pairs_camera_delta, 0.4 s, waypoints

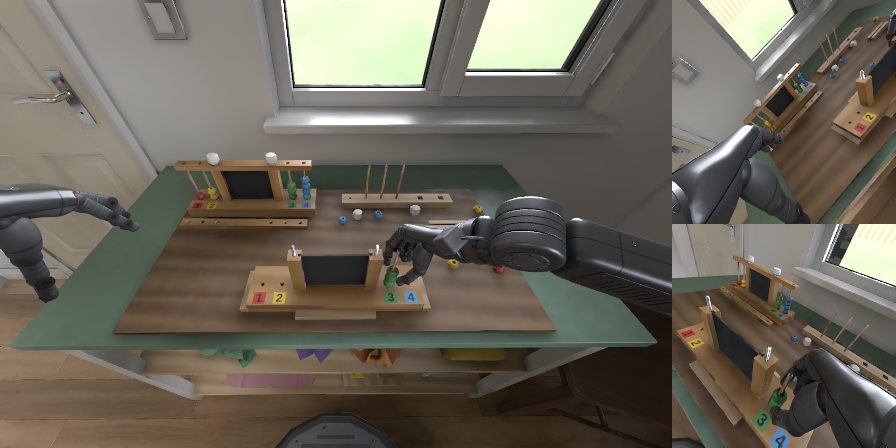R 113 88 461, -34 74 58, -36 -67 65, 18, tips 15 24 124, 15 70 125, 6 44 71, -10 41 63, -21 39 58. L -333 41 327, 0 69 72, -26 70 -67, 96, tips 15 12 123, 21 -106 124, 4 -106 125, -13 -107 122, -28 -104 102. Base. Head 0 37. Camera 488, 0 -69 -72

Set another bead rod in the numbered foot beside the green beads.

R: position x=+1 y=-2 z=-2 grip=-1 thumb thumb_x=+0 thumb_y=+0 thumb_z=+0 index index_x=+0 index_y=+0 index_z=+0 middle middle_x=+0 middle_y=+0 middle_z=+3 ring ring_x=+0 ring_y=-1 ring_z=+2 little little_x=+0 little_y=+0 little_z=+1 | L: position x=+0 y=+0 z=+0 | base forward=+0 left=+0 turn_left=+0.0
